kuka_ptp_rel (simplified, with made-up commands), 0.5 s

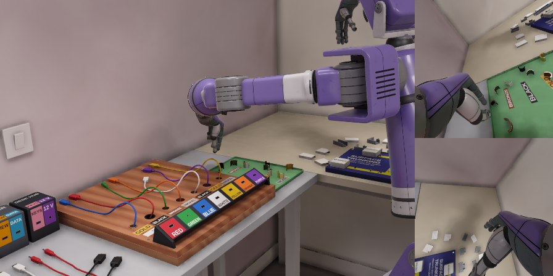R joints 136 25 -86 13 -100 108 -173, 562 -368 437, -44 18 -88, 83 -29 -47, 96, tips 15 -12 123, 21 106 124, 4 106 125, -13 107 122. L joints 102 37 -98 57 116 -49 -46, 631 202 94, -1 4 -100, -59 81 4, 4, tips 15 -33 124, 15 -61 125, 6 -44 74, -10 -40 66. Torso joints 480. Base. Camera -763 1141 645, 80 -52 -29, -55 -83 -5

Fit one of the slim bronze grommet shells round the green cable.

R: PTP_REL {A1 -0.03, A2 0.26, A3 0.05, A4 0.61, A5 0.06, A6 0.06, A7 0.35}
L: PTP_REL {A1 -4.74, A2 -10.53, A3 3.36, A4 -14.84, A5 1.66, A6 -1.83, A7 -7.79}
L: GRIP(4.8)
